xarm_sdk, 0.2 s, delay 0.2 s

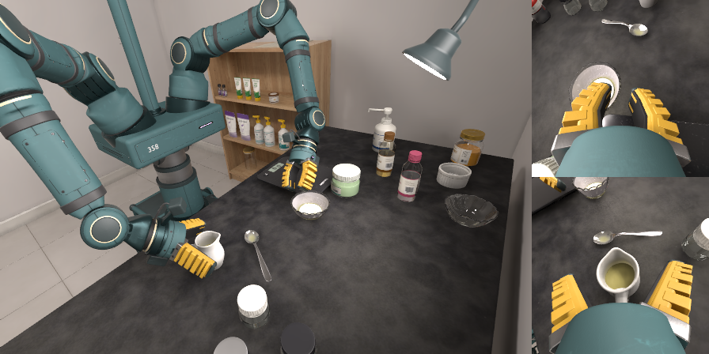R 581 -253 53, 40 67 -62, 86 -50 1, 87. L 617 28 58, 24 -74 -63, -94 0 -35, 27. Camera 959 -457 459, -58 62 -52, 77 63 -10
right.set_servo_cartesian([581.3, -253.3, 52.9, 178.9, -51.7, 60.7])
right.set_gripper_position(848)
left.set_servo_cartesian([616.7, 28.1, 57.9, -150.5, -44.0, -111.5])
left.set_gripper_position(264)

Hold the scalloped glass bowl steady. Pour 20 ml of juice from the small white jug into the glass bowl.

right.set_servo_cartesian([582.4, -250.3, 49.9, 178.8, -51.6, 60.7])
left.set_servo_cartesian([622.7, 7.5, 41.2, -150.5, -44.0, -111.4])
left.set_gripper_position(249)
